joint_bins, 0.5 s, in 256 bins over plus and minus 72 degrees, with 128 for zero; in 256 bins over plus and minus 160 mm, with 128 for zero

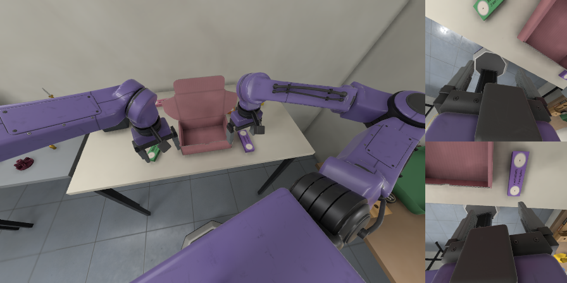R joints 154 79 34 132 -43 -108 86, 370 -299 137, 0 0 -100, -7 -100 0, 94. L joints 123 17 70 101 93 91 -132, 424 -8 165, 0 0 -100, 0 -100 0, 94. Torso joints 679. Base. Head -28 54. Camera 114 -34 585, 51 -28 -81, -47 -88 0

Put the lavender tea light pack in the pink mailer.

118 155 130 123 113 114 138 190 128 128 128 128 128 128 128 255 129 128 128 128 128 128
